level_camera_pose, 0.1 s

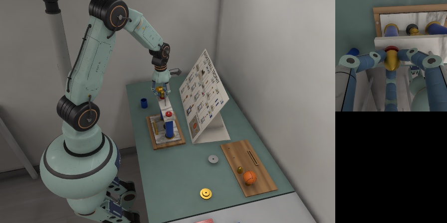R -62 807 1051, 0 100 0, -34 0 -94, 20, tips 0 -17 146, 17 10 146, -15 9 146. Base. Camera 1010, -3 66 75, 100 4 0
R485702513500600500466500406020t500500500i500500500m500500500 B500500500

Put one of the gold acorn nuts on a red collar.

R485702513500600500483500402018t500499500i501500500m499501500
